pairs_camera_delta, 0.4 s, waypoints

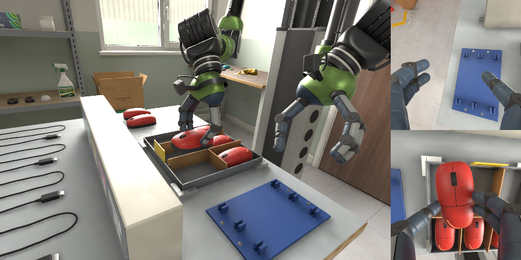R 2 10 510, -22 89 40, -63 -45 64, 44, tips 0 -30 144, 12 30 146, -12 32 146. L 185 28 345, -37 91 -20, -59 -7 81, 79, tips 0 49 146, 12 -48 146, -12 -48 147. Camera 333, 4 -91 -41

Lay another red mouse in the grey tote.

R: position x=+9 y=+29 z=-2 rotation rx=-0.1 ry=+12.1 rz=-5.1 grip=-15 thumb thumb_x=+0 thumb_y=+29 thumb_z=-11 index index_x=+0 index_y=-24 index_z=-7 middle middle_x=+0 middle_y=-24 middle_z=-7 | L: position x=+0 y=+0 z=+0 grip=+1 thumb thumb_x=+0 thumb_y=+0 thumb_z=+0 index index_x=+0 index_y=-1 index_z=+0 middle middle_x=+0 middle_y=+0 middle_z=+0
